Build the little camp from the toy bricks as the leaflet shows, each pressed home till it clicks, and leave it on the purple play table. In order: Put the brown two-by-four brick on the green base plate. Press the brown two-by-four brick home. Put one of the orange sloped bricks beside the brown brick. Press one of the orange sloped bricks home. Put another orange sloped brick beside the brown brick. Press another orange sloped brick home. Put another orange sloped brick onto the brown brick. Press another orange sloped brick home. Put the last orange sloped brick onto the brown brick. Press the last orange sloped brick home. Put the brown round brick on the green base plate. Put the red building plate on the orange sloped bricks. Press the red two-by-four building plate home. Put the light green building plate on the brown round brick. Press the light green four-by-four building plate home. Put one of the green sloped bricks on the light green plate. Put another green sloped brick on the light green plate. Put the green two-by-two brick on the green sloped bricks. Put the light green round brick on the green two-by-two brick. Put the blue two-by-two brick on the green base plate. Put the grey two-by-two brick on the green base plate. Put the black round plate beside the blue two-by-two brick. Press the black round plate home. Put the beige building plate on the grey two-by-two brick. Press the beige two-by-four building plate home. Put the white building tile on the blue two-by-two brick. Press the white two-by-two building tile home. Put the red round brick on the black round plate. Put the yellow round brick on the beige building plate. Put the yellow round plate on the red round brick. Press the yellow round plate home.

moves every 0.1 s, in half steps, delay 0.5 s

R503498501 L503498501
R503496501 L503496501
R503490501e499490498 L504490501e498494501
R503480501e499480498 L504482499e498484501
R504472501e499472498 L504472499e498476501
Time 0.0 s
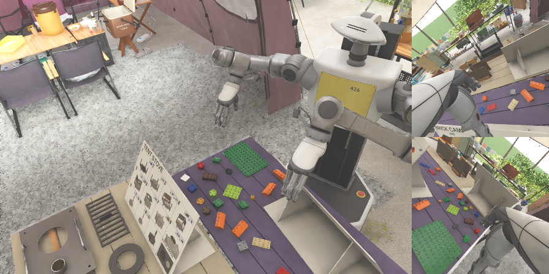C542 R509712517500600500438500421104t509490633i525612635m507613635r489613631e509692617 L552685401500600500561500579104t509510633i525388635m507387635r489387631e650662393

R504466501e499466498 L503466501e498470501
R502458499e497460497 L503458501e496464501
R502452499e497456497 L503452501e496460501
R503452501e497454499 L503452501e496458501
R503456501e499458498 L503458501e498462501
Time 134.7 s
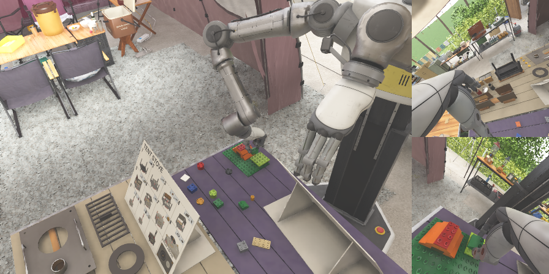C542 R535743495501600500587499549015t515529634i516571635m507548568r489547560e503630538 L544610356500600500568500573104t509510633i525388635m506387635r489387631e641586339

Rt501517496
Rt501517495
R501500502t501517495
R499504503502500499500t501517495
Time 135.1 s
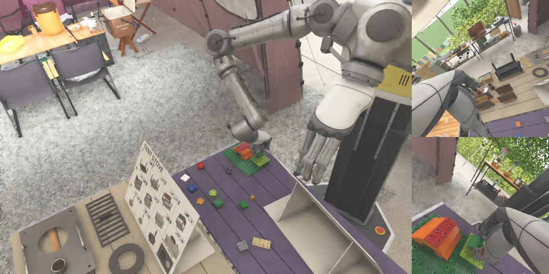C542 R540749495501600500582499557015t515529634i516571635m507548568r489547560e503636535 L544610356500600500568500573104t509510633i525388635m507387635r489387631e641586339

R498508501t501517495
R501508497t500517495
R504504499t500517495
R507500502t500517496
R506500504t500517496
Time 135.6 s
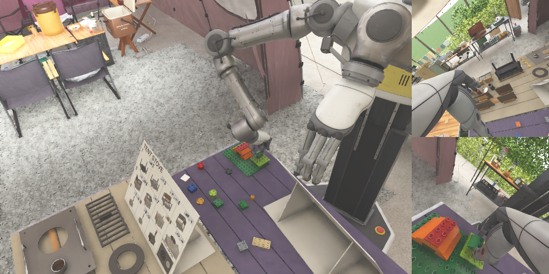C542 R540749496501600500582499557015t515529634i516571635m507548568r489547560e503636535 L544609356500600500568500573104t509510633i525388635m507387635r489387631e641586339

R503500508t500517496
R498500505t500517495
R494500500t500517495
R496500495t500517495
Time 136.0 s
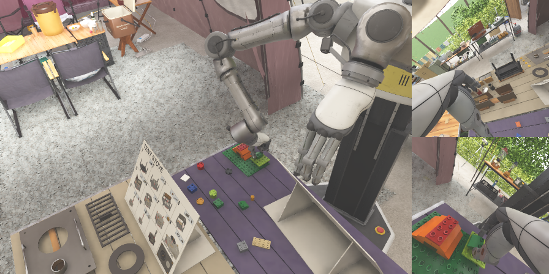C542 R539750495501600501582498557015t515529634i516571635m507548568r489547560e504637534 L544610356500600500568500573104t509510633i525388635m507387635r489387631e641586339

R504498492t500517496
R505498496t500517496
R505500502t500517496
Rt500517495
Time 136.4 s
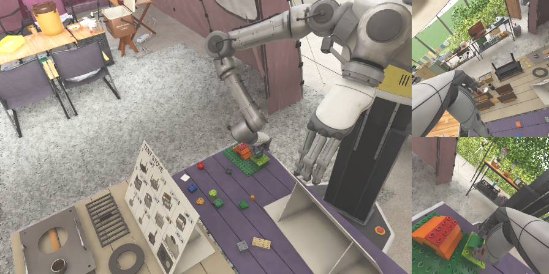C542 R540751496501600501582498557015t515529634i516571635m507548568r489547560e504637534 L545610356500600500568500573104t509510633i525388635m507387635r489387631e641586339

Rt500517495
Rt500517495
Rt500517495
Rt500520494i503481494
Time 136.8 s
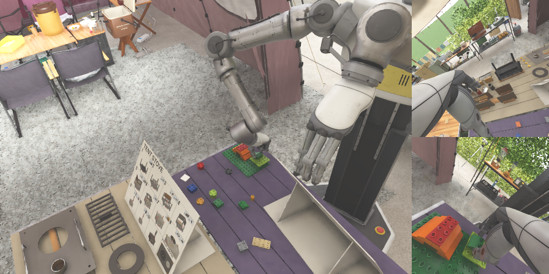C542 R539751495501600501582498557015t515529634i516571635m507548568r489547560e504637534 L544610356500600500568500573104t509510633i525388635m506387635r489387631e641586339

R503506501t501527491i504474491
R503512501t501528491
R503518501t501528490i505473490
R503520501t501528490
R503516501t503527491
Rt503527491
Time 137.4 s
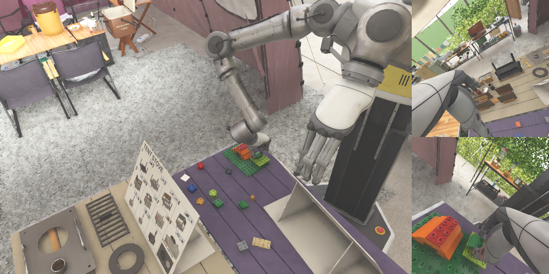C542 R539751496501600501582498557015t515529634i516571635m507548568r489547560e504637534 L544610356500600500568500573104t509510633i525388635m507387635r489387631e641586339

Rt502527491
Rt502527491
Rt502525492i503474491
R503508503t502523493i503477492
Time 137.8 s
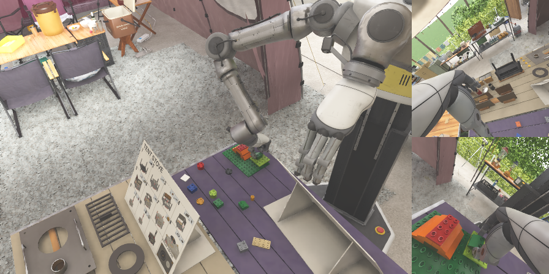C542 R539752496501600501582499557014t515530633i517571635m507548568r489547560e504638534 L545609356500600500568500573104t509510633i525388635m507387635r489387631e641586339

R503502501t501517496i502483495
R503500501t501506499i501494499
R503498501t500501500i500501500
Rt500500499
R503496501
R503478501t500500499i501500500
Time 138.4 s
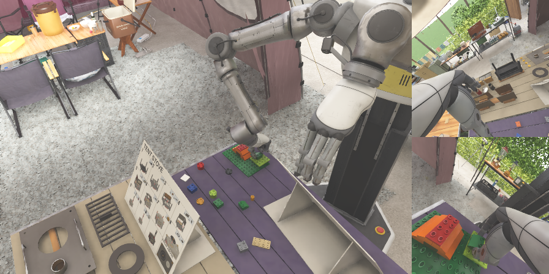C542 R539752496501600501582499557014t515529633i517571635m507548568r489547560e504639534 L545610355500600500568500573104t509510633i525388635m507387635r489387631e641586339

R503458497501504502500t500498500i501502500
R503454478498514501500i500502500e490468501
R503462459497526499500t499497501i499503500m500499505r500498504
R501474447497534497500t499495501i499506500m500498508r500499505
R504484444495536498500m500498508r500499506
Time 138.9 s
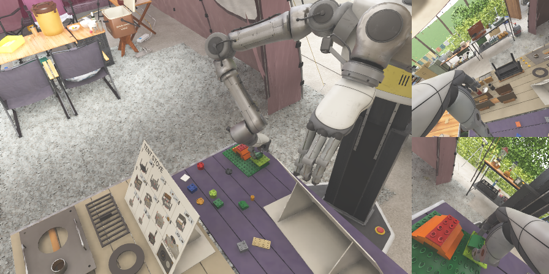C542 R539752496501600501582498557017t515527633i517573635m507548568r489547560e504638534 L544609356500600500568500573104t509510633i525388635m507387635r489387631e641586339

R503490442495536498500i499504500m500500506r500499506
R503492442495536498500m500501504
R503494442495538498500m500501503r500498504
R506496443494538500500r500499502
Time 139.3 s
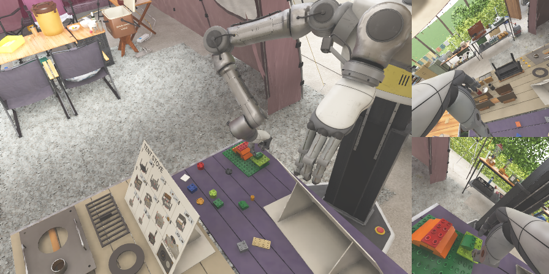C542 R539744492501600500588499548020t514525633i517575635m507548569r489546561e502633535 L545609356500600500568500573104t509510633i525388635m507387635r489387631e641586339

R506496443494538500500
R506496445494536500500
R504498444494536500500
R502498444494536500500e500510489
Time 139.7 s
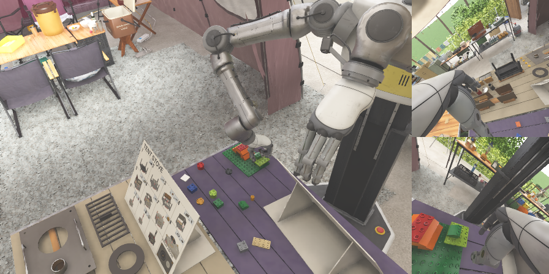C542 R539741481502600497596499527026t514521634i517580635m507547578r489545568e502633534 L544610356500600500568500573104t509510633i525388635m507387635r489387631e641586339

R494498447494538500500
R485498452494538502500
R474502462492536503500
R465506468492536503500
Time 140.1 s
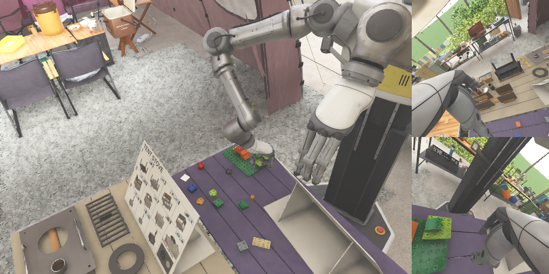C542 R540741467501600493600498496027t514521634i516581635m507547580r489544571e503635534 L544609356500600500568500573104t509510633i525388635m507387635r489387631e641586339

R462506471492536503500
R462506471493536505500
R462508471494538506500
R462508471494538506500
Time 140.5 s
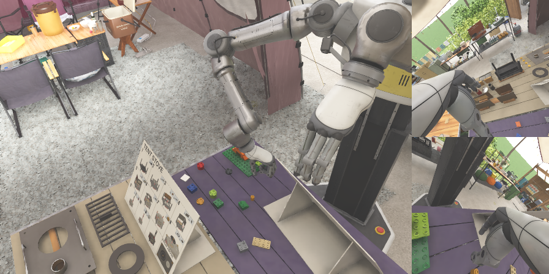C542 R538741456499599490596498472027t514521634i516581635m507547580r489544571e503637533 L544610355500600500568500573104t509510633i525388635m506387635r489387631e641586339

R464506470494536506500
R464508470494536506500
R464508470494536506500
R465508472496534506500
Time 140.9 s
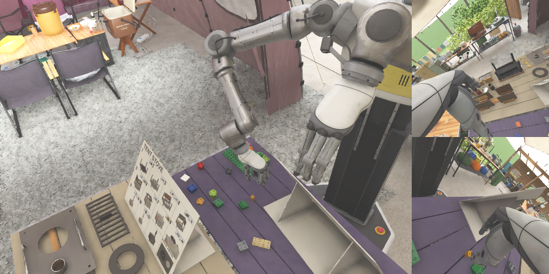C542 R529742448494599486584497446027t514521634i516581635m507547580r489544571e504638535 L544609356500600500568500573104t509510633i525388635m507387635r489387631e641586339

R473506478496528506500
R481504483496522506500
R489502493
R497500499499504503500
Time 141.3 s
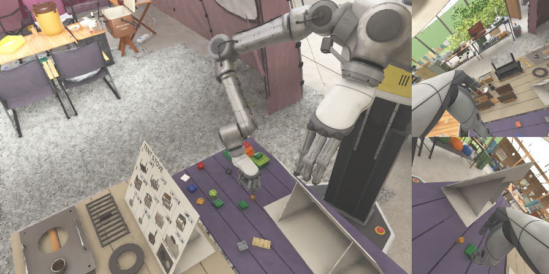C542 R521744442487598485566498425027t514521634i516581635m507547580r489544571e508645538 L544609356500600500568500573104t509510633i525388635m507387635r489387631e641586339

hold
hold
hold
hold
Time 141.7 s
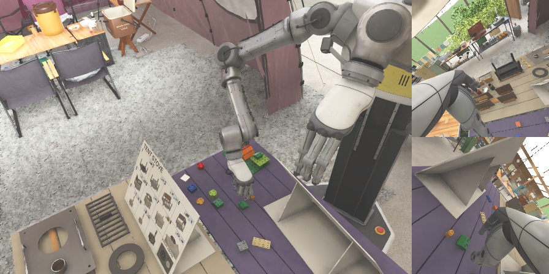C542 R514745437481597486549497413027t514521634i516581635m507547580r489544571e514655541 L544610356500600500568500573104t509510633i525388635m507387635r489387631e641586339

R504498501
hold
R503498501
hold
hold
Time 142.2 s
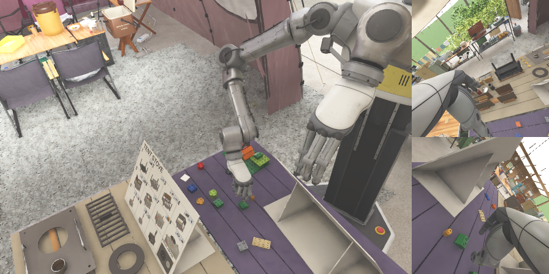C542 R513745436480597486548497412027t514521634i516581635m507547580r489544571e516656542 L544610356500600500568500573104t509510633i525388635m507387635r489387631e641586339

R512516498503500501500t500501500i500499500
R520532495t500504500i500496500
R521542495503500501500t500501500i500499500
R515540495t500504500i500496500
R509536497t500499500i500501500
R506530500501500502500t500501500i500499500
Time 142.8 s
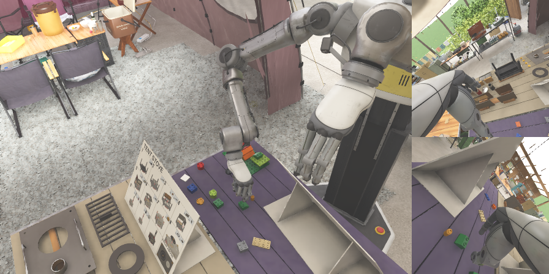C542 R513746436480597486548497412027t514521634i516581635m507547580r489544571e516656542 L544610356500600500568500573104t509510633i525388635m507387635r489387631e641586339

R503522501t501503500i500496500
R503514501t501507500i500492500
R502506499t501504500i500495500
Rt501504500i500495500
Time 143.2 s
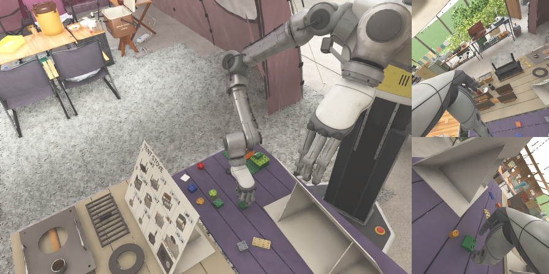C542 R516754435480597488548499412023t514523634i516578635m507547580r489544571e519663539 L544610356500600500568500573104t509510633i525388635m507387635r489387631e641586339

Rt500505499i500494499
R503498501t501511497i502488497m500500497r500500497
Rt501517495i502483495
Rt501516495m500500496r500500497
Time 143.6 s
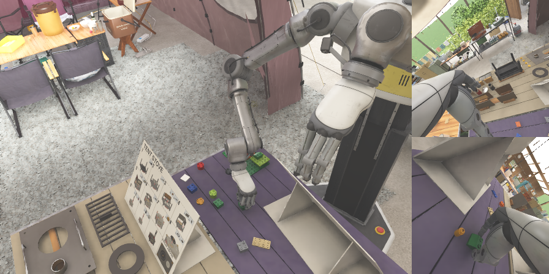C542 R517759435479597488548499412017t515527634i516574635m507547580r489544571e520666538 L544610356500600500568500573104t509510633i525388635m507387635r489387631e641586339

Rt501517496i502483495m500500497r500500497
Rt501517496m500500497r500500497
Rt501517496m500500497r500500497
Rt501517496m500500497r500501497
